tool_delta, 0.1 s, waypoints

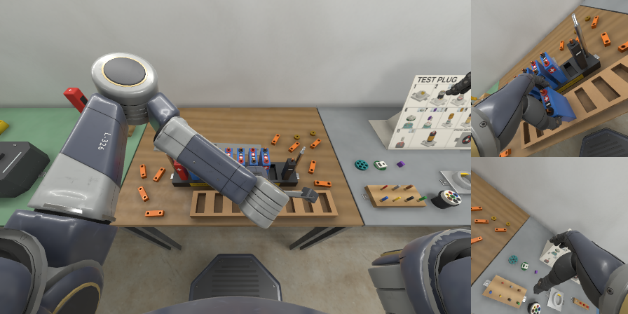R 564 273 345, 1 100 0, -1 0 100, 96, tips 15 -12 123, 21 106 124, 4 106 125, -13 107 122, -28 104 102. L 63 502 230, 0 100 0, 0 0 -100, 64, tips 15 -7 124, 23 -86 125, 6 -86 125, -10 -40 59, -21 -40 54. Base. Head 0 54. Camera 627, 0 81 58, 100 0 0

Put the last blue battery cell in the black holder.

R500500500500500500500t500500500 L500500460500501499486t501472496i499514499m499514498r500499497l500499497 B500500500 E502500
